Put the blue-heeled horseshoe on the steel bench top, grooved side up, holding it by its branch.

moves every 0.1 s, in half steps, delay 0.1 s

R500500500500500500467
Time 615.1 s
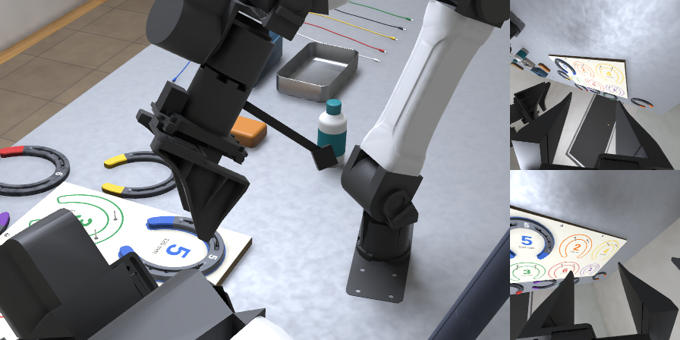C533 R484626418456582463527473408075 L472623358476565572418526449075

R497502503502506499500
R493506509506514500500
R487514518509524501500
R480522527511530500500
R473532536513532500500
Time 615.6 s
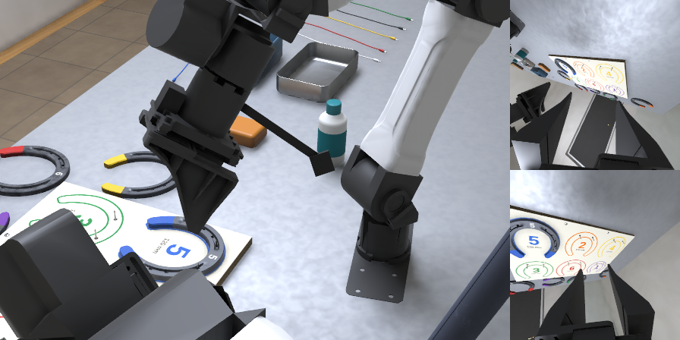C533 R482627420452583472517477404042 L472623358476565572418526449075

R469538542513532500500
R465544549513534500500
R464548552513536500500
R464550548513536500500
R467554542513534500500
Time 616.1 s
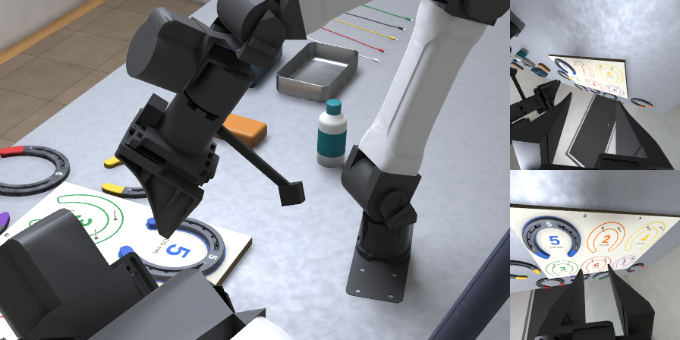C533 R474637431448585496488488401042 L472623358476565572418526449075

R473554536513534501500
R483552528515534501500
R491544521513532500500
R495532510511526500500
R500522504506516500500
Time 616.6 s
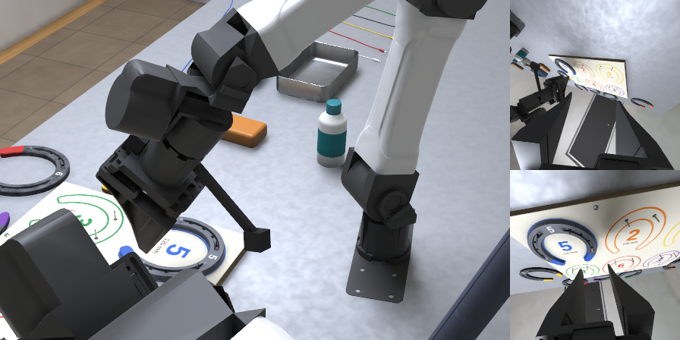C533 R469649438449584519462498408042 L472623358476565572418526449075

R500514500
R501510502
R500506500500502500500
hold
hold
R499516503499500498500
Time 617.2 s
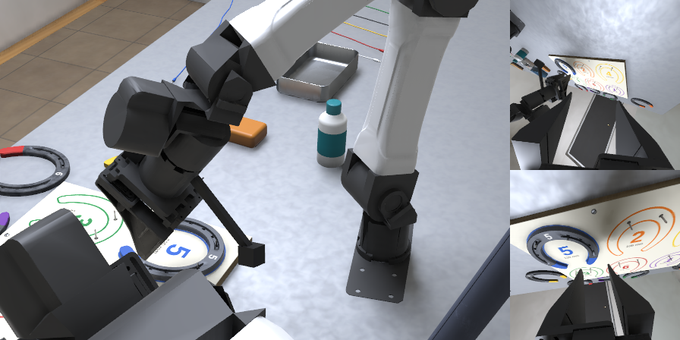C533 R468651438450584523457500410042 L472623358476565572418526449075

R497528503499502496500
R497538503498500494500
R495540504498500494500
R497536503
R498530501
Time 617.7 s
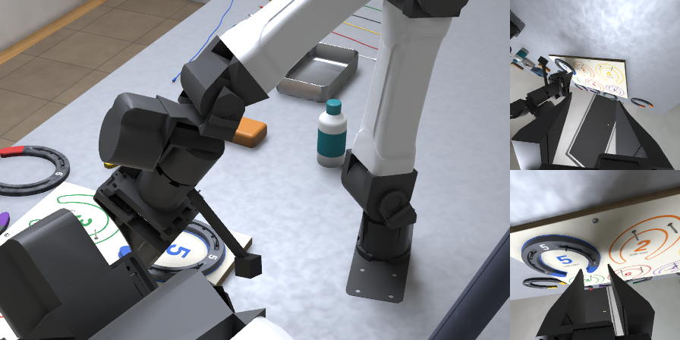C533 R468657439453585522457500410042 L472623358476565572418526449075

R500524500
R500518500499500498500
hold
R501510502499500498460
R501510502499500498460
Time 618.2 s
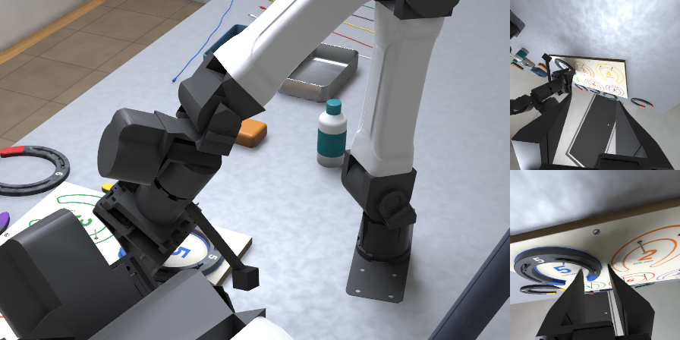C533 R467661439453585522456500410042 L472623358476565572418526449075

R503510503501500497469
hold
R504510500
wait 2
R498496501500500500500
R493482498499500503500
R490466495
R487448494498500507500
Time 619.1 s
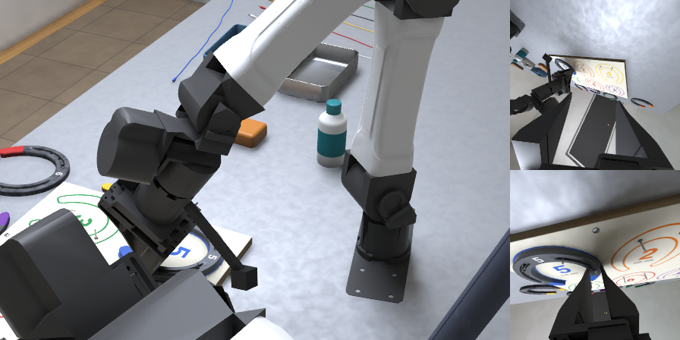C533 R467660439453585522456499410019 L472623358476565572418526449075

R487432494
R486428497
R486444497
hold
hold
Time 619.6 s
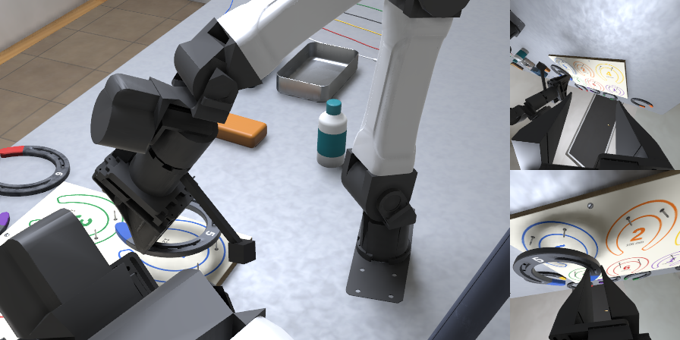C533 R466650439452585522456499410019 L472623358476565572418526449075

hold
R498482511500504506500
R506482528500508504500
R520482554500512504500
R535484581502516506500
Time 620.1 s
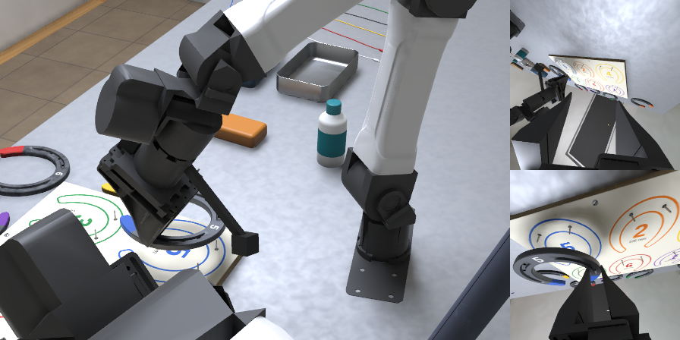C533 R468649442454586523453498412019 L472623358476565572418526449075

R548484599504518505500
R553486602503516503500
R551486601501516504500
R547492598503516503500
R542506589503516503500
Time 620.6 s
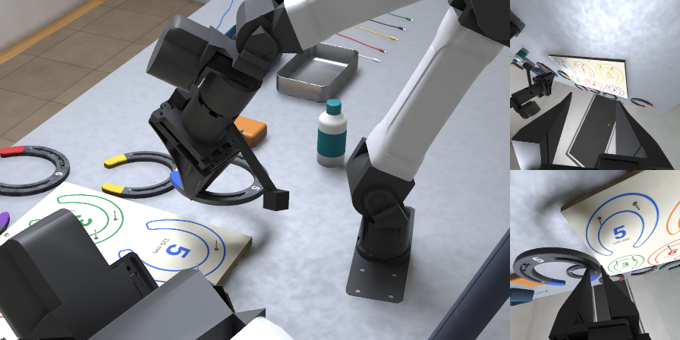C533 R481648465457586529440497420019 L472623358476565572418526449075

R533522577503516503500
R518536553504516505500
R501544532507514506500
R492538518507510506500
R490528512
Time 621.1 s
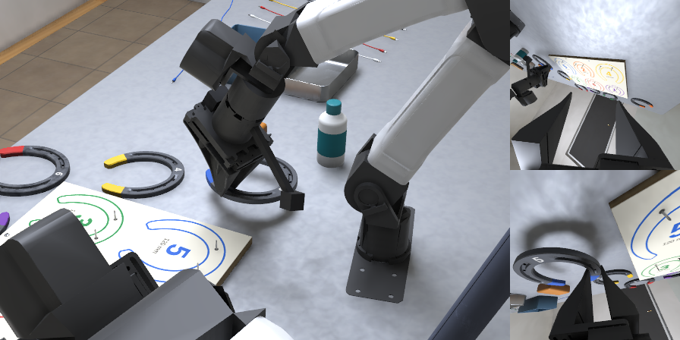C533 R489659477463586534430498429019 L472623358476565572418526449075

R489518511507504506500
R490514512
R491514510
R499522503502500499500
R506522500
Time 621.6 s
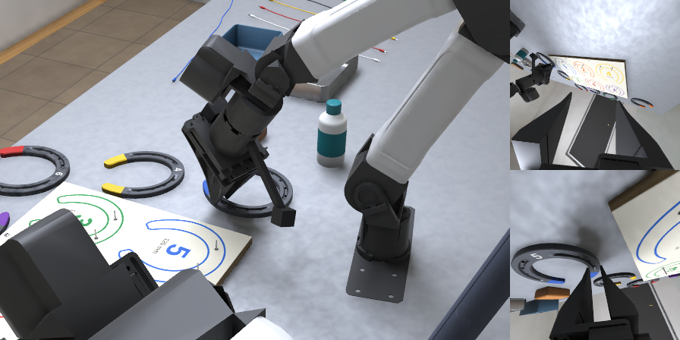C533 R486662478459583537428497430018 L472623358476565572418526449075

hold
hold
R517522494496498491523
hold
hold
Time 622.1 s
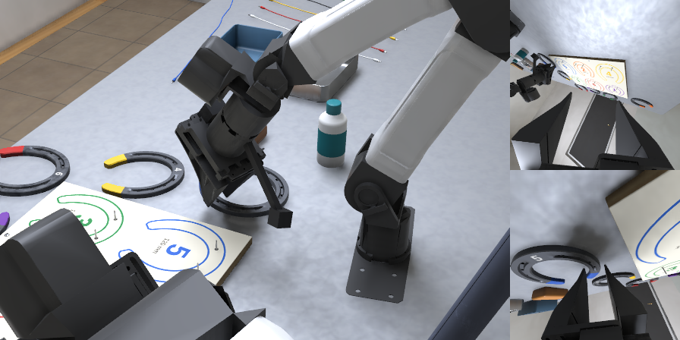C533 R486663479460584537429497430041 L472623358476565572418526449075

hold
R513510495499500496500
R509498496
R507480497
R503450497
R497420497
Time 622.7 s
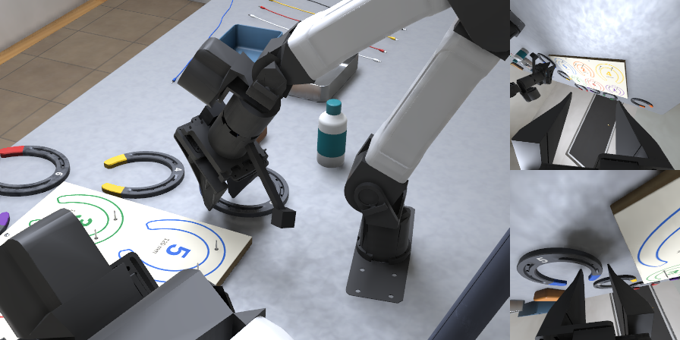C533 R487663478462585536429498430041 L472623358476565572418526449075

R503406490
R516412481
R520432480
R516452485
R510474492
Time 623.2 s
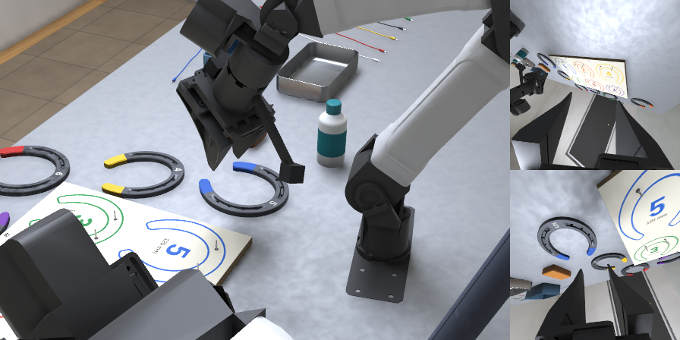C533 R489644475461585536429497430041 L472623358476565572418526449075

hold
R502494499
hold
hold
hold
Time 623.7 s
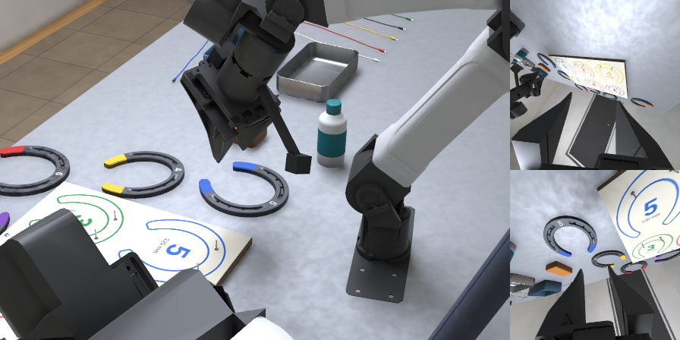C533 R490641474462585536429498430041 L472623358476565572418526449075

hold
hold
hold
hold
hold
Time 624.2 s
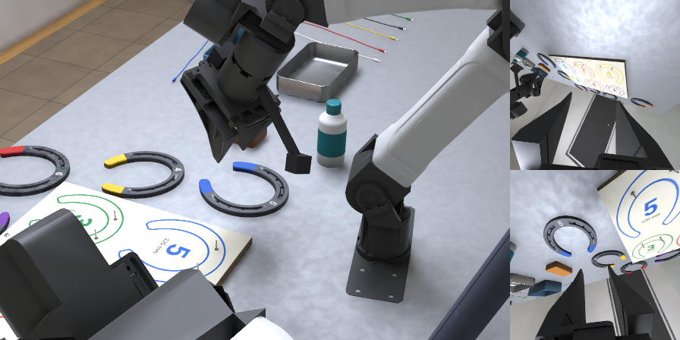C533 R490641474462585536429498430041 L472623358476565572418526449075

done
